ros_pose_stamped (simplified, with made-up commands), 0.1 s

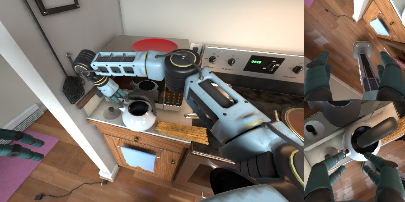R 565 -119 174, 2 -34 -94, -93 -34 10, 45, tips 19 -30 131, 19 30 131, -19 30 131, -19 -30 131. L 368 191 298, 0 0 -100, 0 -100 0, 112, tips 19 66 131, 19 -66 131, -19 -66 131, -19 66 131. Camera 126 -40 578, 62 -36 -70, -50 -87 0
right_pose: {position: {x: 0.5648, y: -0.1190, z: 0.1740}, orientation: {x: 0.811, y: -0.558, z: 0.108, w: 0.138}}
right_gripper: {position: 0.0447}
right_thumb: {thumb_x: 0.0186, thumb_y: -0.0305, thumb_z: 0.1308}
right_index: {index_x: 0.0186, index_y: 0.0304, index_z: 0.1310}
right_middle: {middle_x: -0.0186, middle_y: 0.0304, middle_z: 0.1310}
right_ring: {ring_x: -0.0186, ring_y: -0.0305, ring_z: 0.1310}
left_pose: {position: {x: 0.3676, y: 0.1907, z: 0.2979}, orientation: {x: 1.000, y: 0.000, z: -0.002, w: 0.001}}
left_gripper: {position: 0.1117}
left_thumb: {thumb_x: 0.0186, thumb_y: 0.0661, thumb_z: 0.1310}
left_index: {index_x: 0.0186, index_y: -0.0661, index_z: 0.1311}
left_middle: {middle_x: -0.0186, middle_y: -0.0661, middle_z: 0.1311}
left_ring: {ring_x: -0.0186, ring_y: 0.0661, ring_z: 0.1310}

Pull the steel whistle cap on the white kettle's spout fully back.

right_pose: {position: {x: 0.5547, y: -0.1303, z: 0.1554}, orientation: {x: 0.811, y: -0.558, z: 0.106, w: 0.139}}
right_gripper: {position: 0.0452}
right_thumb: {thumb_x: 0.0186, thumb_y: -0.0307, thumb_z: 0.1308}
right_index: {index_x: 0.0186, index_y: 0.0310, index_z: 0.1311}
right_middle: {middle_x: -0.0186, middle_y: 0.0310, middle_z: 0.1311}
right_ring: {ring_x: -0.0186, ring_y: -0.0310, ring_z: 0.1311}
left_pose: {position: {x: 0.3675, y: 0.1909, z: 0.2979}, orientation: {x: 1.000, y: 0.000, z: -0.001, w: 0.000}}
